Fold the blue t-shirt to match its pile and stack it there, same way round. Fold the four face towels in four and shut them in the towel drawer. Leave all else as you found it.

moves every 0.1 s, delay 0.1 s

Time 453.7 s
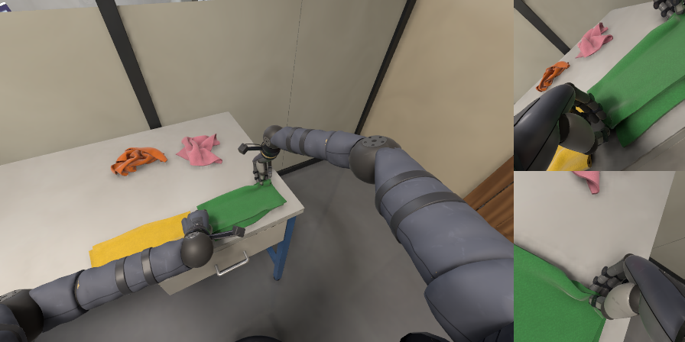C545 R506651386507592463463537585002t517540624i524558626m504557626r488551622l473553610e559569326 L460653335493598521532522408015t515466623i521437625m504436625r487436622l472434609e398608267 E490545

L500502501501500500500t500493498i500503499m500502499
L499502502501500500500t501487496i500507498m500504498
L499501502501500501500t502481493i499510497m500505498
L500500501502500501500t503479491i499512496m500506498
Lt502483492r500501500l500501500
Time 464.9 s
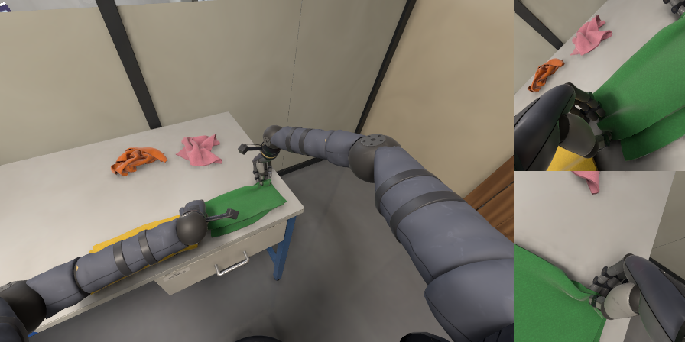C545 R506651386507593463463537585002t517540624i524558626m504557626r488551622l473553610e559568326 L457653343496599512533513406026t516472624i521432625m504431625r487430622l472428609e398605270 E490545

Lt500495499i500503499m500501499r500506500l500506500
L499502502501500500500t501487497i499507498m500503499
Lt502478493i499511497m500504498
L499502502501500500500t502478491i499512496m500506498r500502500
Lt502486495i500509498r500502500l500502500
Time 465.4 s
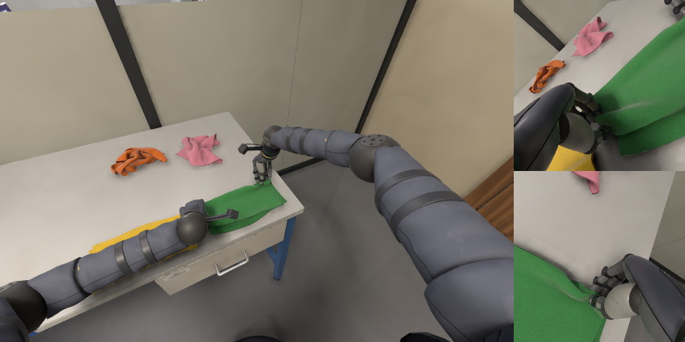C545 R506651386507592463463537585002t517540624i524558626m504557626r488551622l473553610e559568326 L457653343496599514533514407005t516458620i521439623m504435624r487436622l472434609e399605270 E490545

L500500500t501493498i500507499m500502500r500502500
Lt501496499i500506499r500502500l501503500
Lt500499500i500505499m500500501r500503500l501503500
Lt500501501i500504499r500503500
Lt500500501l500502500
L500500501t500496499i500505499m500501500
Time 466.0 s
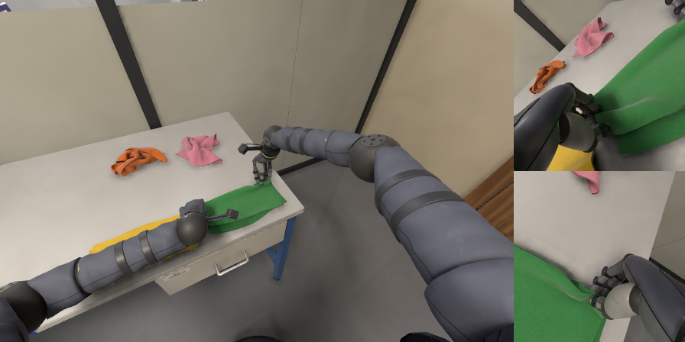C545 R506651386507592463463537585002t517540624i524558626m504557626r488551622l473553610e559568326 L457653344496599514533515407004t516458621i521440624m504438624r487440622l473438609e398605270 E490545

Lt501486494i499510497m500504499r500501500
Lt502485493i499511496m501505499l500501500
L500501501t502483492i499513496m501505499r500501500
L500500501t503481491i500514495m500504499r500501500l500501500
L500500501t503480490i500515495m500504499r500502500l500501500
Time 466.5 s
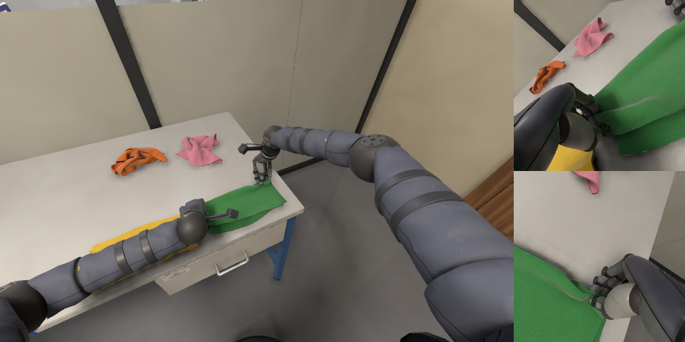C545 R506651386507592463463537585002t517540624i524558626m504557626r488551622l473553610e559568326 L457653344496599514533515407000t516457621i520441624m504442623r487442622l473440609e399605270 E490545

Lt503479490l500502500
Li499516495m500504499r500502500l500502500
L501501501t502478489i499516494m500504498l500502500
Li499517494m500505498r500502500l500502500
L500500501t502477488
hold
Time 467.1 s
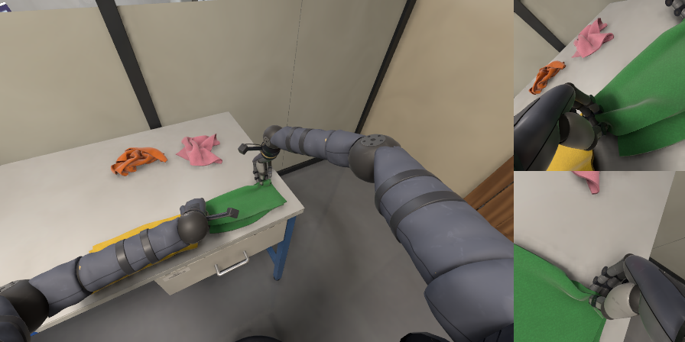C545 R506651386507592463463537585002t517540624i524558626m504557626r488551622l473553610e559568326 L457653345496599514533515407000t516456621i521441625m504444623r487445622l473443609e399605270 E490545

Li498518493r500501500l500501500
L500500500m501504499
hold
Lt503477489
L500500500r500501500
Lm500504498l500501500
Lt503476488i500519493m500505498
hold
L500500500i499520492r500501500
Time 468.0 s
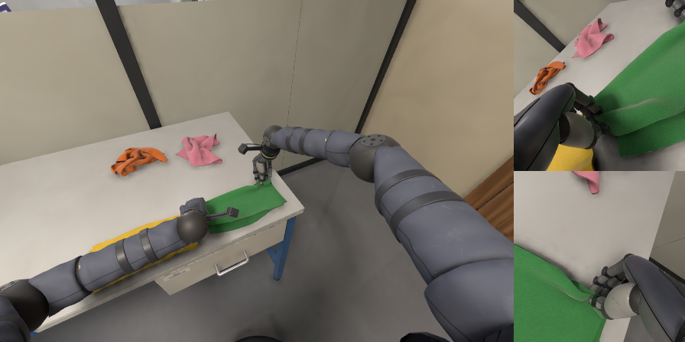C545 R506651386507592463463537585002t517540624i524558626m504557626r488551622l473553610e559568326 L457653345496599514533515407000t516455622i521441626m504445624r487447622l472445609e399605270 E490545

L500498500m500505498l500501500
L500496501t503476487
L499494501
L500492501i500521492e498494504
L500489502
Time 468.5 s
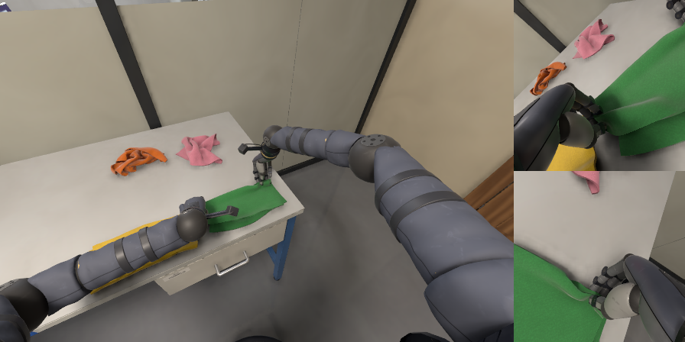C545 R506651386507592463463537585002t517540624i524558626m504557626r488551622l473553610e559568326 L457651345496599514533515407000t515455622i520440626m504447623r487448622l472446609e399605270 E490545

L500487502
L499486502r500501500l500501500
L499487502499500500500t503476488
L500488502
L500490502
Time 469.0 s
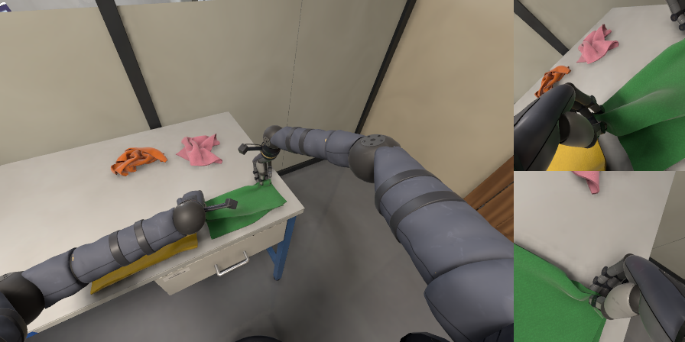C545 R506651386507592463463537585002t517540624i524558626m504557626r488551622l473553610e559568326 L457645346496599514533514407000t516454622i523441626m504450622r487449622l472447609e398602273 E490545

L500493501t503476487i497522491
L500495500m500502499
hold
hold
hold
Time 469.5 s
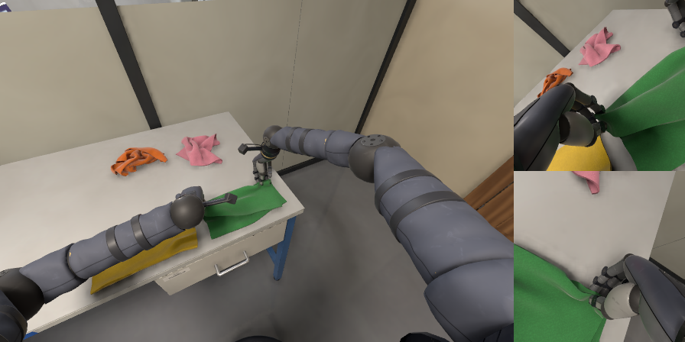C545 R506651386507592463463537585002t517540624i524558626m504557626r488551622l473553610e559568326 L457641346496599513533514407000t516453622i524440626m504450622r487449622l472447609e398601274 E490545

L501501500499499500500
L502503500498499499500
L503503499497499499500
L504503499497498499500
L504503499498498499500
L503503499498498499500
